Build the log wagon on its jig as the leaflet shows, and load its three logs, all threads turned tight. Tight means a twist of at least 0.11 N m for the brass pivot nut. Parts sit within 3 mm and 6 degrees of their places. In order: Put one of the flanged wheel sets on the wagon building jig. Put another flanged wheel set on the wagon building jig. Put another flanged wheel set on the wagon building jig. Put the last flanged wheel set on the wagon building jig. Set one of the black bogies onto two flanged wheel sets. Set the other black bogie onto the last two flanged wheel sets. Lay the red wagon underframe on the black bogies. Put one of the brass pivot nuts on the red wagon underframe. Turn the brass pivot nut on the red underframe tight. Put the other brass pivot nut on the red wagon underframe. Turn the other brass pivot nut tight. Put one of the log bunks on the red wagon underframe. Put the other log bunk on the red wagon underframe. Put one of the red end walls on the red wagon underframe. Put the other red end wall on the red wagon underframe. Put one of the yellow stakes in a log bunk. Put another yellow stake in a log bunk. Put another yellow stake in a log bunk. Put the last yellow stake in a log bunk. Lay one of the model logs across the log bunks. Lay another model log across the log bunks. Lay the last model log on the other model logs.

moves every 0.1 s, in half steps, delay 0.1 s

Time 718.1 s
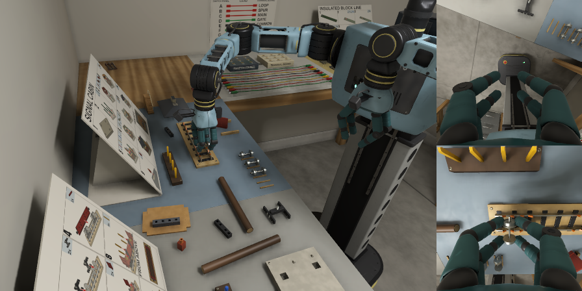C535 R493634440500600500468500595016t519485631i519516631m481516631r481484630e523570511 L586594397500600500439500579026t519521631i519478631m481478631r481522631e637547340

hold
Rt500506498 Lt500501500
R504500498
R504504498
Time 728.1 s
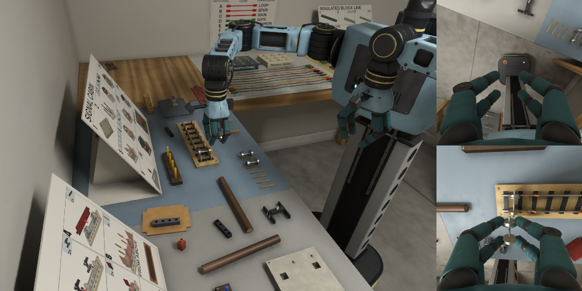C535 R501628442504600493468508595016t519485631i519517631m481516630r481484630e525569518 L586594397500600500439500579030t519523631i519477631m481477631r481523631e637547340

R459534526
R483522514
R496510505
hold
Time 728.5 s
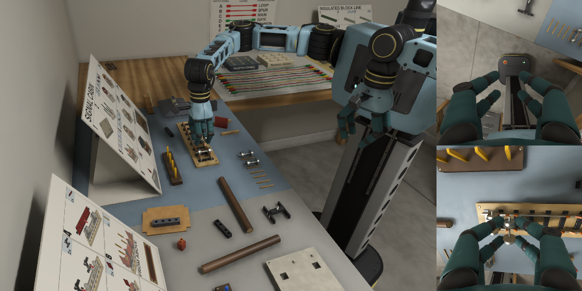C535 R491633448504600492468509594016t519485631i519517631m481516630r481484630e526571520 L586594397500600500439500579030t519523631i519477631m481477631r481523631e637547340

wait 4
R504498498
hold
hold
R503498497
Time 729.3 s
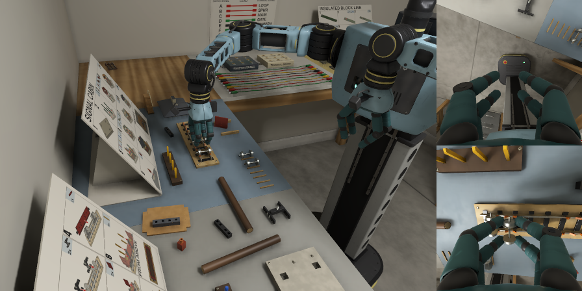C535 R491634448503600492468509594016t519485631i519517631m481516630r481484630e526571520 L586594397500600500439500579030t519523631i519477631m481477631r481523631e637547340

hold
hold
hold
R504500501
R504504501500498500500
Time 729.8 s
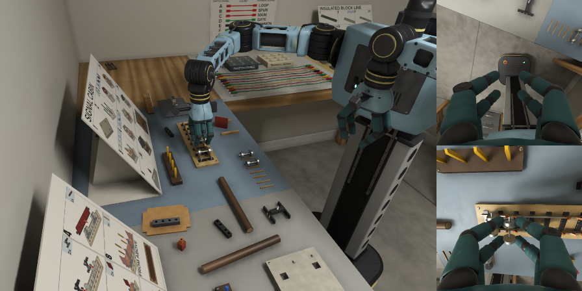C535 R491634448503600492468509594016t519485631i519517631m481516630r481484630e525571519 L586594397500600500439500579030t519523631i519477631m481477631r481523631e637547340

R503506503
R502508501
R503510500
R503510500
